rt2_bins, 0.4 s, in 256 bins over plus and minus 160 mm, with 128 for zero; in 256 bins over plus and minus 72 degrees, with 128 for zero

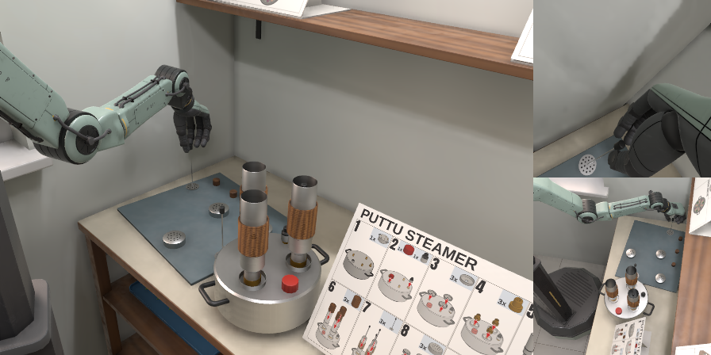R 590 -492 159, 0 0 -100, 78 -63 0, 20, tips 19 36 149, 27 76 150, 5 76 150, -16 76 145. Base. Camera -641 -213 752, 80 -35 -49, -38 -92 3

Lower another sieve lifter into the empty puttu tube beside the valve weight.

0 128 128 128 128 128 128 240 128 132 128 128 125 128 128 123 128 128 124 128 128 128 128
